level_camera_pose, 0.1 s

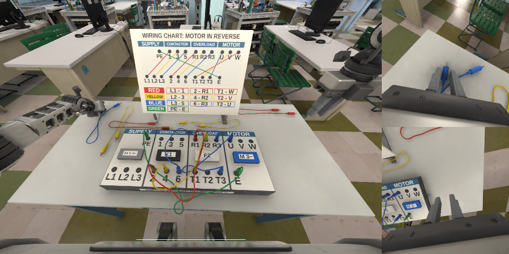R 399 276 295, 0 100 -1, 100 0 1, 21. L -498 479 526, -19 74 64, 96 0 29, 21. Base. Head 0 50. Camera 495, 0 77 64, 100 0 0
R600569324500600499600500501021 L375620381481574564596500529021 B500500500 E500500

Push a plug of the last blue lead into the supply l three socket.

L375620381481574564596500529000 E499500
